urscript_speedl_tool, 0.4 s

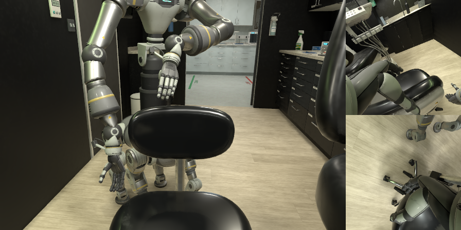R -248 532 790, -22 54 -81, 41 81 43, 60, tips 13 3 105, 17 75 105, 3 75 105, -10 76 102, -23 78 91. L -47 186 835, -29 96 -5, -11 2 99, 81, tips 13 10 103, 18 -89 104, 3 -90 105, -11 -90 102, -24 -88 86. Camera 1062, 0 30 95, 100 0 0

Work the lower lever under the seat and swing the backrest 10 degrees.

speedl(in_tool([-0.006, -0.018, 0.033, 0.02, -0.11, -0.15]), a=5) # right
rq_move(65) # right
set_thumb([0.000, 0.000, 0.000]) # right
set_index([0.000, 0.000, 0.000]) # right
set_middle([0.000, 0.000, 0.000]) # right
set_ring([0.000, 0.000, 0.000]) # right
set_little([0.000, 0.000, 0.000]) # right
speedl(in_tool([0.009, -0.001, 0.012, -0.06, -0.11, 0.05]), a=5) # left
rq_move(0) # left
set_thumb([0.000, 0.000, 0.000]) # left
set_index([0.000, 0.000, 0.000]) # left
set_middle([0.000, 0.000, 0.000]) # left
set_ring([0.000, 0.000, 0.000]) # left
set_little([0.000, 0.000, 0.000]) # left
